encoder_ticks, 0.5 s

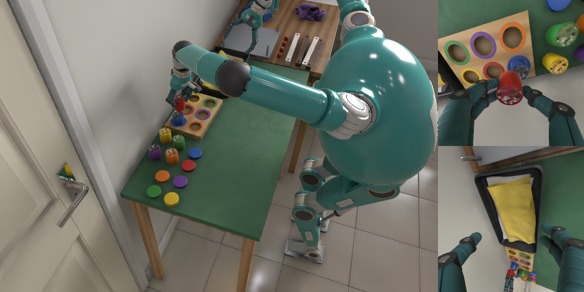R joints 110 98 -85 118 97 -49 -131, 533 -271 137, 40 32 -86, -92 14 -38, 100, tips 0 -59 146, 12 58 147, -12 57 147. L joints 136 51 -116 79 -64 58 116, 634 125 115, 18 -7 -98, 35 94 -1, 34, tips 0 25 145, 12 -26 146, -12 -25 146. Torso joints 388. Base. Camera 181 1010 1009, 21 -62 -76, -94 -33 1
3295,3164,1084,3388,3155,1490,556,100,0,-59,146,12,58,147,-12,57,147,3594,2625,729,2952,1320,2712,3373,34,0,25,145,12,-26,146,-12,-25,146,388,0,0,2048

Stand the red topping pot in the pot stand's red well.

3295,3164,1085,3389,3155,1490,556,100,0,-59,146,12,58,147,-12,58,147,3571,2560,748,2932,1311,2692,3374,19,0,10,140,12,-13,143,-12,-13,143,388,0,0,2048
